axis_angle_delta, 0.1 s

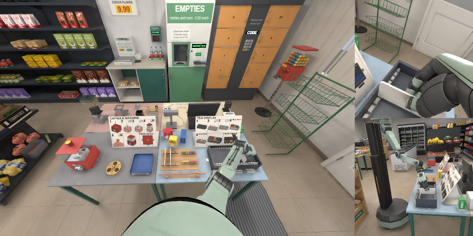R 679 -464 118, 28 1 -96, 14 -99 3, 0, tips 20 48 149, 31 66 150, 9 66 149, -13 52 67. Base. Head 6 43. Camera 112 8 975, 73 7 -68, 10 -100 0

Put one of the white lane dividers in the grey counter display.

position: 0.2 0.0 -0.6; rotation: -0.79 0.24 -0.57 0.2; thumb: 0.2 1.8 -0.6; index: -0.2 -0.9 -0.4; middle: -0.1 -0.9 -0.5; ring: 0.0 0.0 0.0
base: 0.0 0.0 0.0
head: 0.0 0.1
